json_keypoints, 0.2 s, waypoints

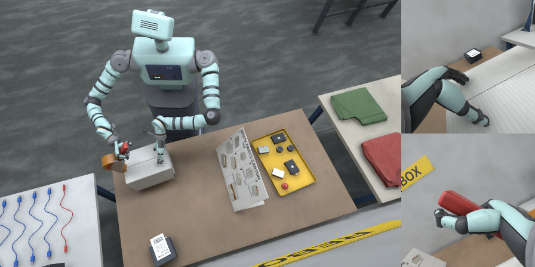R 543 -116 409, 16 97 -18, 99 -15 8, 3, tips 68 16 84, 16 31 60, 4 32 57. L 476 -46 217, 21 -35 -91, -91 -41 -5, 78, tips 12 6 104, 18 -85 105, 3 -85 105. Base. Camera 928 249 1480, -43 -3 -90, -4 100 -2
{"right": {"points": [523.5, -232.3, 431.0, 531.4, -114.1, 408.2, 554.0, -117.5, 410.0], "thumb": [67.6, 15.8, 83.6], "index": [16.4, 30.8, 60.4], "middle": [3.6, 31.9, 56.9]}, "left": {"points": [450.5, -4.0, 326.5, 431.5, -66.5, 214.5, 520.8, -25.7, 219.8], "thumb": [12.1, 6.0, 104.5], "index": [18.0, -84.7, 105.1], "middle": [3.5, -85.1, 105.5]}, "base": [0.0, 0.0, 0.000]}

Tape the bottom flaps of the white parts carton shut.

{"right": {"points": [515.6, -210.6, 431.3, 524.3, -93.4, 404.1, 547.9, -97.1, 406.5], "thumb": [67.6, 16.3, 83.2], "index": [17.8, 32.8, 55.1], "middle": [2.6, 33.9, 49.9]}, "left": {"points": [451.8, -3.6, 320.0, 432.4, -66.1, 208.4, 520.1, -26.4, 212.5], "thumb": [8.3, 4.6, 104.4], "index": [17.9, -84.1, 105.2], "middle": [1.5, -83.7, 106.7]}, "base": [0.0, -0.1, 0.000]}
